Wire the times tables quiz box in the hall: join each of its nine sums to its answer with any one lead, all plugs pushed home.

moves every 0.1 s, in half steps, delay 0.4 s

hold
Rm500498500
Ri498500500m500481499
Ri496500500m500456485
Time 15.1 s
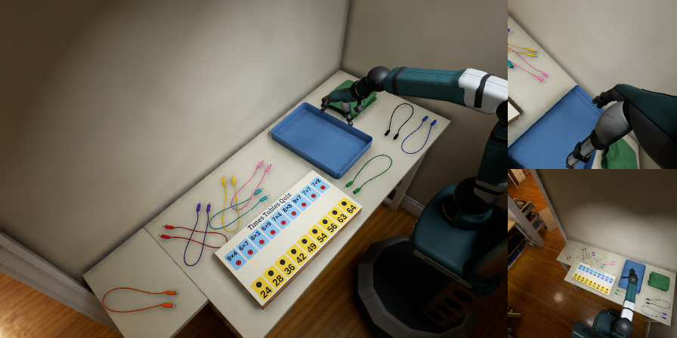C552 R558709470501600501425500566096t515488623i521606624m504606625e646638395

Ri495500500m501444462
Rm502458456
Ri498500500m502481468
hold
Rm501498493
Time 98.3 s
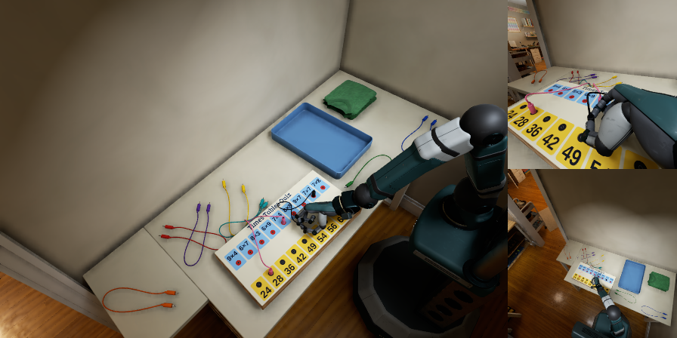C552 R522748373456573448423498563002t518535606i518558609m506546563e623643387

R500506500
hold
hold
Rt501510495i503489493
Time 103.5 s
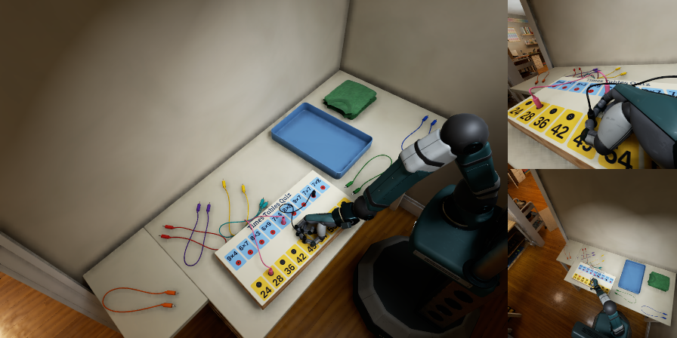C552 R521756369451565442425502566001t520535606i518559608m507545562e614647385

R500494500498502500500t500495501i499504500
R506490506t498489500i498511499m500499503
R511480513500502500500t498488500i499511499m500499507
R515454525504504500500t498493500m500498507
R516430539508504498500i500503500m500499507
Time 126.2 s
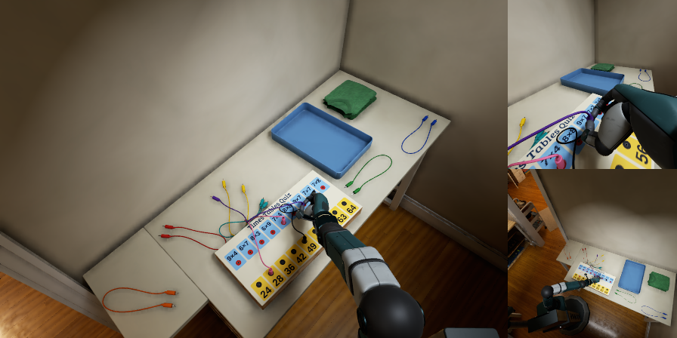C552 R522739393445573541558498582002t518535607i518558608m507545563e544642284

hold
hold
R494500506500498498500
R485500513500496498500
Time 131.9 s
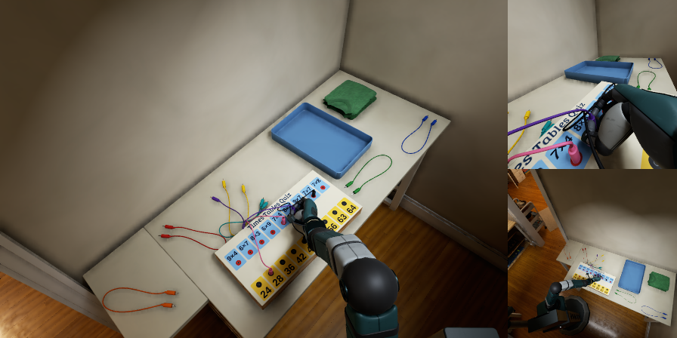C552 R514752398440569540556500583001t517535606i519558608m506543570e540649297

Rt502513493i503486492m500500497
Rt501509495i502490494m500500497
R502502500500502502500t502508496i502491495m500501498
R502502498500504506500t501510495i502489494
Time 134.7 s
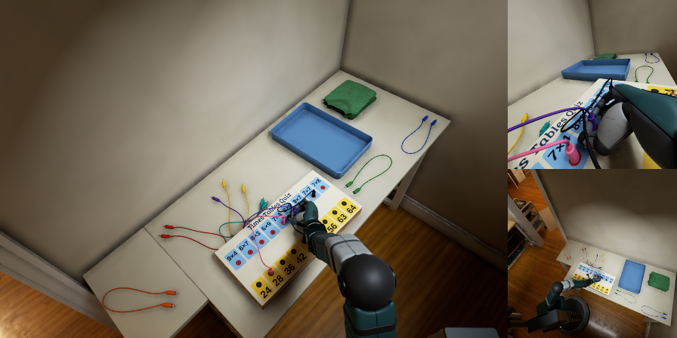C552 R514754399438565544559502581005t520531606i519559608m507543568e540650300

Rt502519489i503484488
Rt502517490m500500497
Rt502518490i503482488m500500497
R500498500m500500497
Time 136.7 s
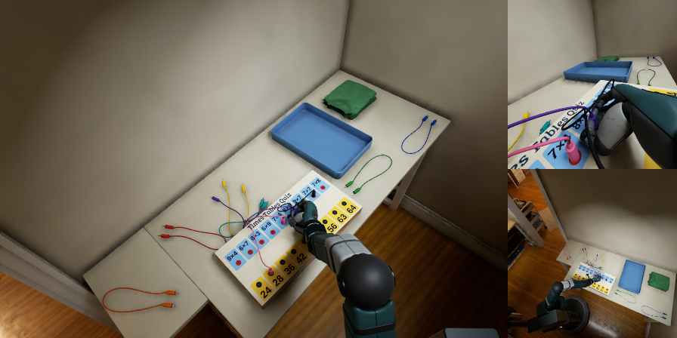C552 R514754399439566544558499582001t520535605i519556608m507545562e540651301

R502496500t500495501i500504500
R504492496t498488501i499515499m500499505
R510484490500502500500t498487501i498514499m500499506
R525470487500504500500t498493501i498509500m500500506
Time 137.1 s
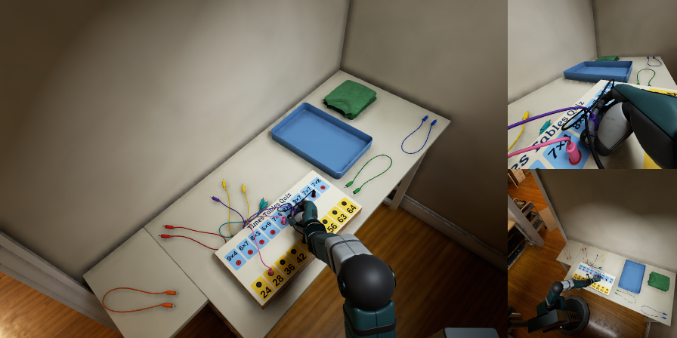C552 R514754399439567543558499582003t519534605i519557608m507545562e540650300

R541458486500508500500t499500500m500500506
R550448496500510500500i499499500m500500505
R552440509500510500500m500499505
R537430518500508500500
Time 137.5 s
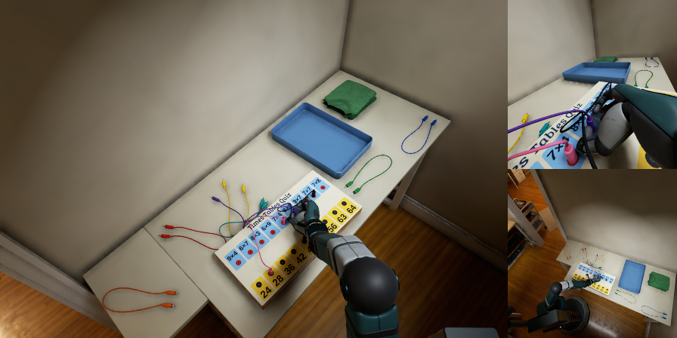C552 R516751397440567544559500581021t518521607i518571608m507544567e540649298

R517420521
R495408520498498498500
R475402517498494496500
R437434519498486496500
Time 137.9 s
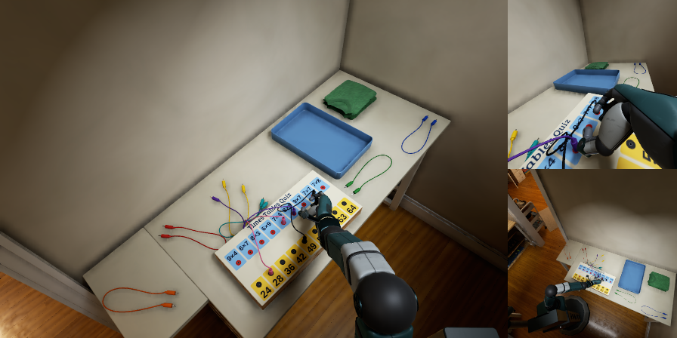C552 R526739397443566548564500577019t517523607i517571608m507544574e544644289

R401478521496480496500
R381512524496476496500
R379530522498476496500
R379540520498478498500
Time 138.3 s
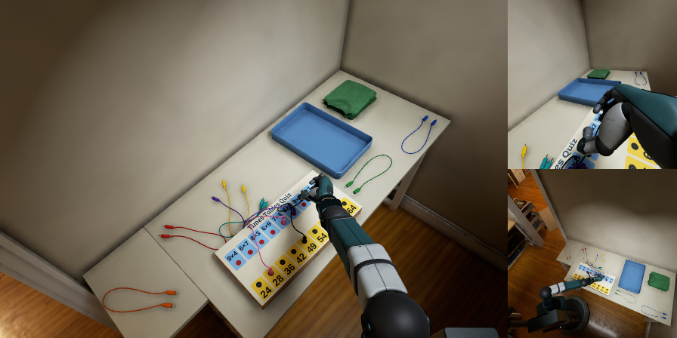C552 R523720401443568546562499579019t517523607i517571608m507543574e545641279

R379544520498478498500
R381546520500480498500
R383548518500480498500
R383554518500482498500
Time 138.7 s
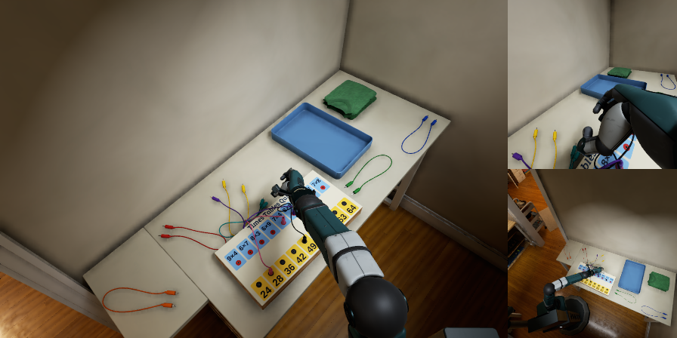C552 R498723406438571534548500588019t517523607i517571608m507543574e540644287

R385556518500482498500t500504500i500496500
R389560519500484496500t500503499i501496499m500500499
R393566517498484496500t500502500i500497500m499500500
R403574515500486496500t500503499i501496499m500500499
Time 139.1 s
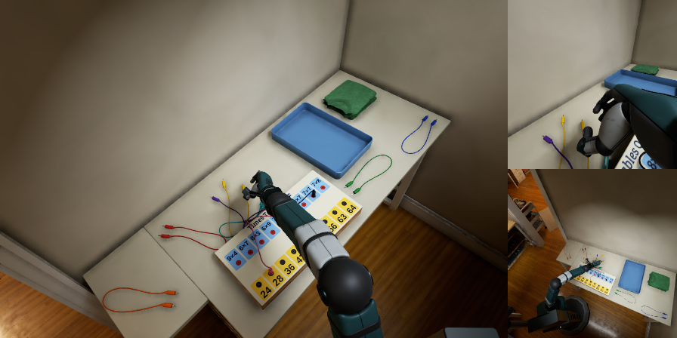C552 R473733411436573523534500594019t517523607i517571608m507543574e530651299

R417578512500488496500t500501500i500500501m500500501
R447568509500492498500t500502499i500496499m500500499
R476548505t500499500i499501500m500500501
R492526500i500501500
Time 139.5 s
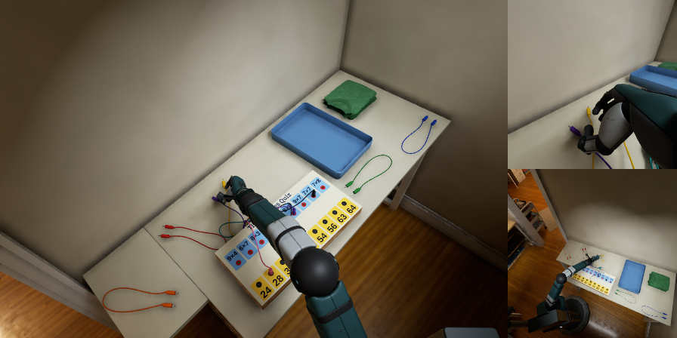C552 R450746415436576514522500598014t517526606i517567607m506543574e518664310

Rt500499501
hold
hold
R502514510
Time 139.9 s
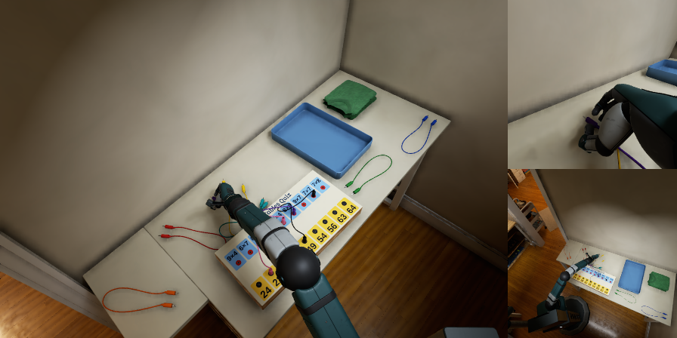C552 R440759416437577511517500599012t517528606i518565607m506543574e511676316

R503530518500502500500
R505544522
R507548522500502500500t500505500i500495500
R505538516
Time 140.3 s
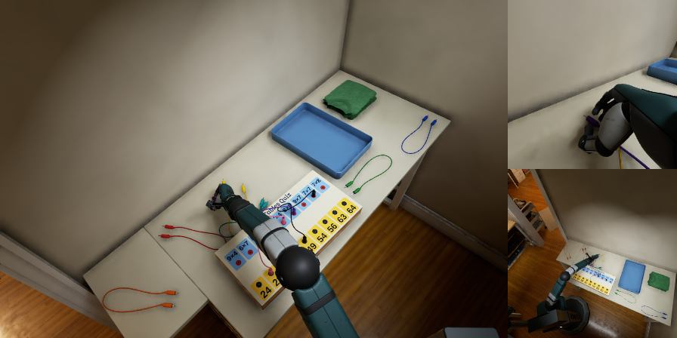C552 R440760417436576511517500599013t517527607i518566607m506543575e510677316

R504526508
Rt500502500i500495500
R502512500i501495500
Rt499502500
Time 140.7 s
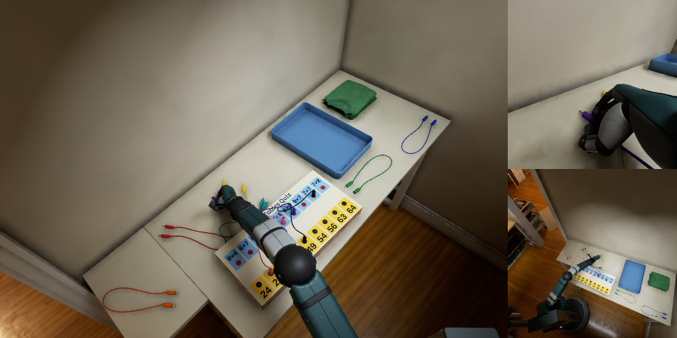C552 R441769421437577511518500598010t517529607i518564608m506543575e509684320

Rt499503500i500496501
Rt499502499i500498499m500500499
R500510500t500509495i502492495m500500497
R500502498t501515491i503486491
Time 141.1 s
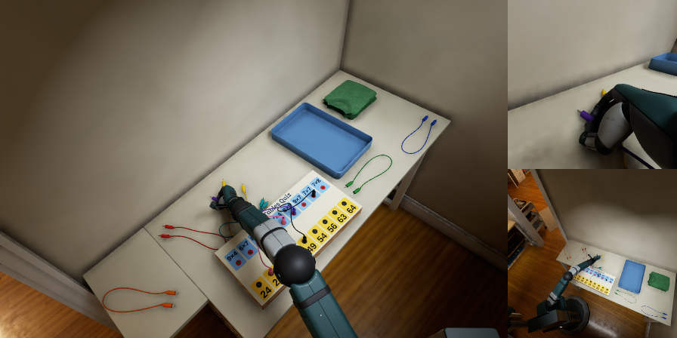C552 R441770422437576512519500598005t519532606i518559607m506543575e509686322

R500490498t501516491i503486491m500500497
R500472498500500500500t501515494i502485492m500500497
R500458500t501510496i502489494m500500497
R500462500t501506498i502492496m500500497
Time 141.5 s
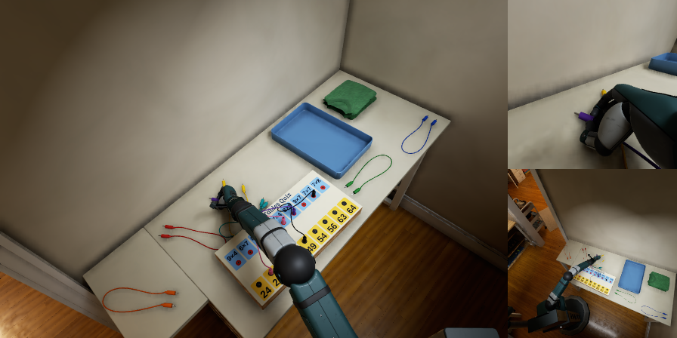C552 R441770422437577512519500598001t519534605i519557607m506543573e509686322

R500476500m500500497
R500486500m500500497
Rm500500497
hold
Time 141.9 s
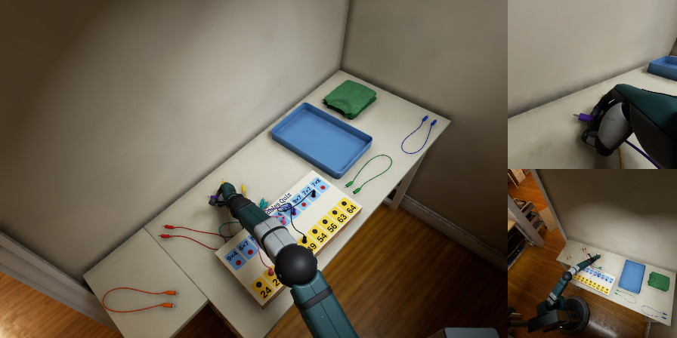C552 R441764422437577512519500598000t518535605i518557608m506543569e510683320

Rm500500497
R500498500
R504484498502498496500
R512468499506494492500m500502499
R532454496513488483500
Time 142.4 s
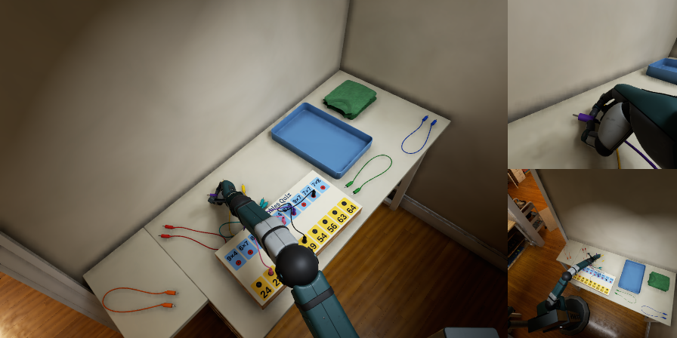C552 R441762422437577512519500598001t518535606i520557608m507543565e510681319

R554444493517482473500
R577442490520482469500
R595448489520484469500t502507497i501491495
R605456487518488469500t502509496i501490494
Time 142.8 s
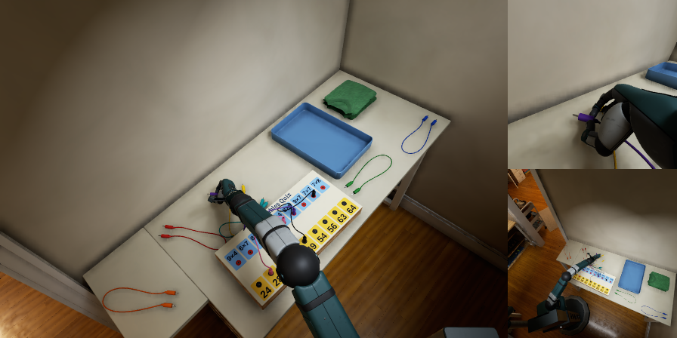C552 R443758422439578512516497599001t518535606i520557608m507544563e511679318

R611462485515490471500t502511495i501488492
R613466485515492473500t502513494i502486491
R615468488513496473500t502514492i501485489
R617472488511496473500t503516491i501483488
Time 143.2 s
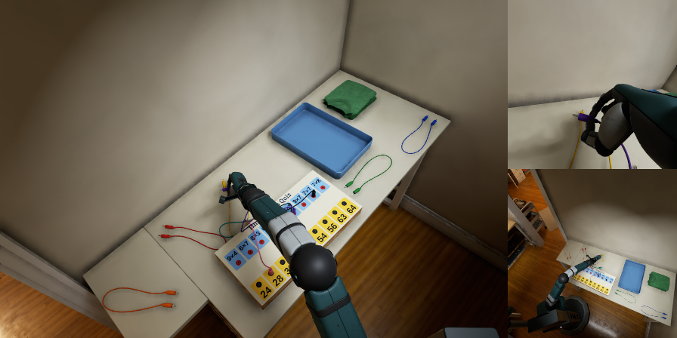C552 R459747420455588518501481598002t518535606i520557608m506545563e519666312

R619476488509498472500i503484489
R619476488509498472500
R619478488509500472500
R621482488507500472500
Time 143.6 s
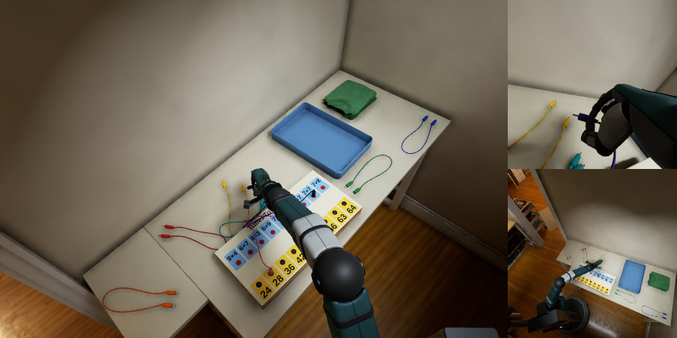C552 R484739417473593526491470595001t518535606i519557608m506545563e530655304

R621486488507500470500
R621490488506498466500
R621494488506498464500t501518490i503483489
R617506490506496462500
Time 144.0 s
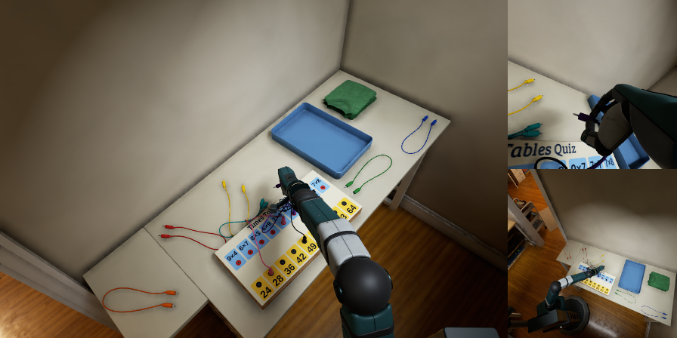C552 R510734414491594533483466592001t518535606i519557608m506545563e538649297

R609520489506494460500
R589542490504490458500
R566558493502488460500t502516491i503483490
R540554496501490474500t502517490i503483489
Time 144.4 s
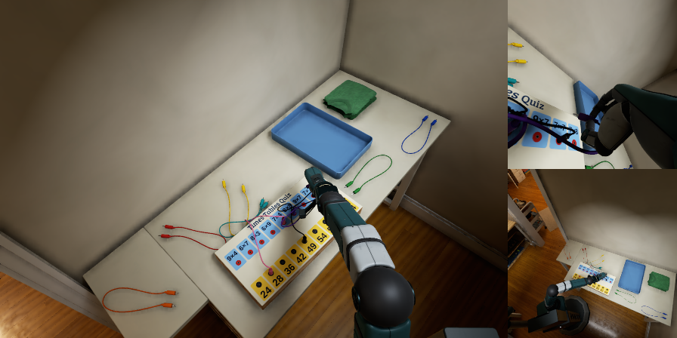C552 R536732411513591538473466590001t518535606i519557608m506545563e545645291

R518542497501496486500t502514493i503486492
R508522498t501510495i502489494m500500499
Rt501509496i502491495
hold
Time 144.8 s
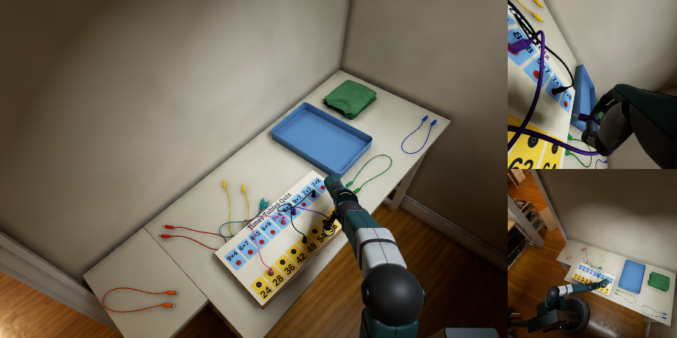C552 R555739409537583543457474587001t518535606i519557608m506545563e549646294

hold
hold
hold
hold
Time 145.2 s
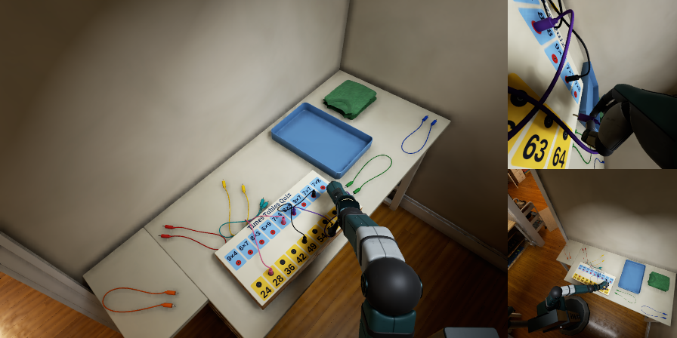C552 R558745409541580544454476586001t518535606i519557609m507545562e550648297

R500500500500500498500
R502500500500496494500
R504502498501492488500
R506502496501486476500
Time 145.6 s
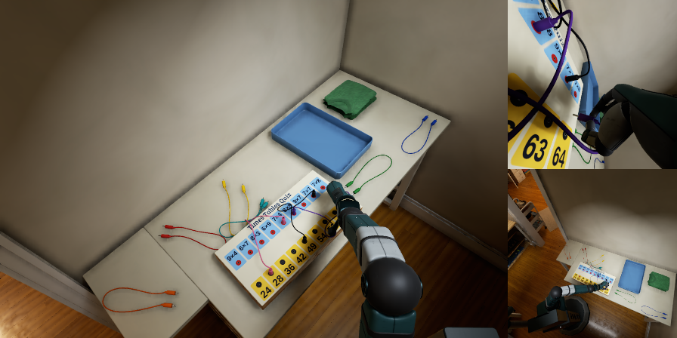C552 R558745408541580544454476586001t518535606i519557609m507545562e550648297

R510502494502482466500
R512504495502480460500
R514506495502480460500
R512510495501488474500
